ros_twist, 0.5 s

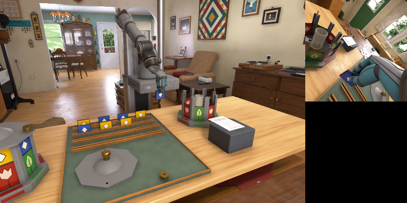R 491 -110 168, 0 0 -100, 98 19 0, 1, tips 12 31 104, 17 44 106, 3 45 105. Base. Camera 1210 -458 381, -87 37 -32, 40 92 -2

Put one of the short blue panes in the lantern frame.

twist: {linear: {x: 0.062, y: 0.220, z: 0.068}, angular: {x: 0.01, y: -0.02, z: 0.65}}
gripper: {position: 0.000}
thumb: {thumb_x: 0.000, thumb_y: 0.000, thumb_z: 0.000}
index: {index_x: 0.000, index_y: 0.000, index_z: 0.000}
middle: {middle_x: 0.000, middle_y: 0.000, middle_z: 0.000}
cmd_vel: {linear: {x: 0.000, y: 0.000}, angular: {z: 0.000}}
